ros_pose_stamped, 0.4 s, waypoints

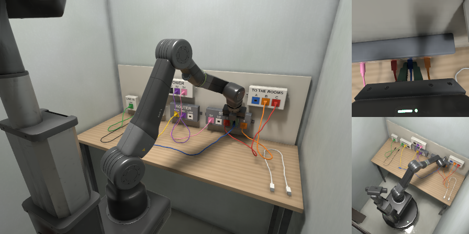R 656 -255 93, 43 1 -90, 1 -100 -1, 13. Base. Camera -346 -433 555, 81 43 -39, 46 -89 -2
pose: {position: {x: 0.6558, y: -0.2554, z: 0.0931}, orientation: {x: -0.976, y: -0.002, z: -0.219, w: 0.005}}
gripper: {position: 0.0133}
base: {forward: 0.0000, left: 0.0000, turn_left: 0.000}

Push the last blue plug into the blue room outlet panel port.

pose: {position: {x: 0.6555, y: -0.2559, z: 0.0931}, orientation: {x: -0.975, y: -0.004, z: -0.223, w: 0.006}}
gripper: {position: 0.0243}
base: {forward: 0.0001, left: 0.0000, turn_left: 0.001}
